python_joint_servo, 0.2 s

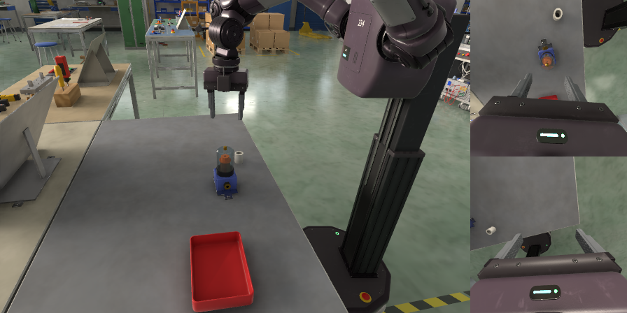R joints -56 143 55 83 -81 27 130, 553 -268 1124, 0 0 -100, 0 -100 0, 110. L joints 128 29 -131 94 -68 32 50, 528 190 1104, -1 0 -100, -99 16 1, 67. Torso joints 804. Camera 523 923 1400, -3 -86 -51, -100 2 2
right.servo_j([-0.984, 2.494, 0.968, 1.446, -1.408, 0.480, 2.269])
right.gripper.move(0.110)
left.servo_j([2.235, 0.508, -2.285, 1.633, -1.185, 0.551, 0.864])
left.gripper.move(0.067)
torso.move(0.804)

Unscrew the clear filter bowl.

right.servo_j([-0.985, 2.493, 0.968, 1.448, -1.407, 0.478, 2.270])
left.servo_j([2.152, 0.527, -2.255, 1.634, -1.173, 0.468, 0.363])
torso.move(0.805)
